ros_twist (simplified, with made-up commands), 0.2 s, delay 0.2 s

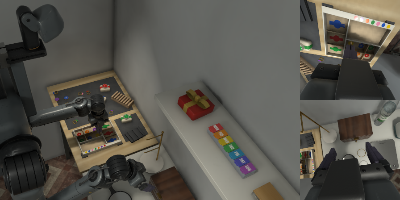R 441 -270 283, 58 0 -81, 0 -100 0, 94. L 413 184 68, 1 0 -100, -100 -2 -1, 2. Base. Camera 86 -762 1382, 38 57 -73, 88 -46 10

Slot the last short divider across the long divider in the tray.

right_twist: {linear: {x: 0.000, y: 0.000, z: 0.000}, angular: {x: 0.00, y: 0.00, z: 0.00}}
right_gripper: {position: 0.094}
left_twist: {linear: {x: -0.022, y: 0.009, z: -0.016}, angular: {x: -0.01, y: 0.01, z: -0.03}}
left_gripper: {position: 0.000}
cmd_vel: {linear: {x: 0.000, y: 0.000}, angular: {z: 0.00}}
